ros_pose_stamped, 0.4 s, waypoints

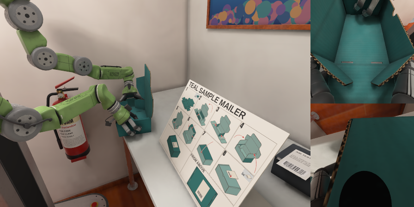R 463 21 20, 58 -6 -81, 10 99 0, 10, tips 18 -18 128, 18 8 124, -18 7 128, -18 -18 127. L 466 248 20, -7 -71 -70, -99 10 0, 126, tips 18 88 138, 18 -91 135, -18 -85 140, -18 85 140. Base. Camera 375 -710 490, 22 88 -42, 96 -27 -7
right_pose: {position: {x: 0.4629, y: 0.0209, z: 0.0204}, orientation: {x: 0.049, y: 0.951, z: -0.017, w: 0.306}}
right_gripper: {position: 0.0097}
right_thumb: {thumb_x: 0.0184, thumb_y: -0.0177, thumb_z: 0.1276}
right_index: {index_x: 0.0184, index_y: 0.0080, index_z: 0.1239}
right_middle: {middle_x: -0.0184, middle_y: 0.0065, middle_z: 0.1281}
right_ring: {ring_x: -0.0184, ring_y: -0.0176, ring_z: 0.1274}
left_pose: {position: {x: 0.4660, y: 0.2481, z: 0.0197}, orientation: {x: 0.617, y: -0.684, z: 0.261, w: 0.289}}
left_gripper: {position: 0.1261}
left_thumb: {thumb_x: 0.0177, thumb_y: 0.0879, thumb_z: 0.1380}
left_index: {index_x: 0.0184, index_y: -0.0909, index_z: 0.1355}
left_middle: {middle_x: -0.0184, middle_y: -0.0849, middle_z: 0.1401}
left_ring: {ring_x: -0.0184, ring_y: 0.0850, ring_z: 0.1402}
base: {forward: 0.0000, left: 0.0000, turn_left: 0.000}

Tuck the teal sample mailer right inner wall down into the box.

right_pose: {position: {x: 0.4624, y: 0.0195, z: 0.0295}, orientation: {x: 0.045, y: 0.950, z: -0.013, w: 0.308}}
right_gripper: {position: 0.0145}
right_thumb: {thumb_x: 0.0184, thumb_y: -0.0197, thumb_z: 0.1266}
right_index: {index_x: 0.0184, index_y: 0.0100, index_z: 0.1230}
right_middle: {middle_x: -0.0184, middle_y: 0.0093, middle_z: 0.1273}
right_ring: {ring_x: -0.0184, ring_y: -0.0195, ring_z: 0.1265}
left_pose: {position: {x: 0.4657, y: 0.2459, z: 0.0180}, orientation: {x: 0.617, y: -0.684, z: 0.263, w: 0.286}}
left_thumb: {thumb_x: 0.0180, thumb_y: 0.0844, thumb_z: 0.1405}
left_index: {index_x: 0.0184, index_y: -0.0878, index_z: 0.1374}
left_middle: {middle_x: -0.0184, middle_y: -0.0828, middle_z: 0.1406}
left_ring: {ring_x: -0.0184, ring_y: 0.0816, ring_z: 0.1415}
base: {forward: 0.0000, left: -0.0001, turn_left: 0.000}
